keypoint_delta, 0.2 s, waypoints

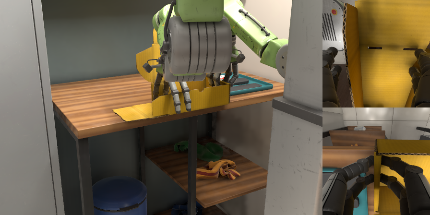R 202 334 1215, -5 100 8, -87 0 -49, 3, tips 19 -7 146, 18 12 146, -18 10 146, -18 -9 145. L 28 352 1117, 3 100 2, -46 0 89, 126, tips 19 74 147, 18 -74 146, -18 -74 146, -18 72 147. Base. Camera 1183, 0 32 95, 100 1 0

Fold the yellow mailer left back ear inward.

R499504500497499497505499501t500524485i500465478m500465477r500533479 L500500500500500501500500501t500500500i500500500m500499500r500503499 B500500500
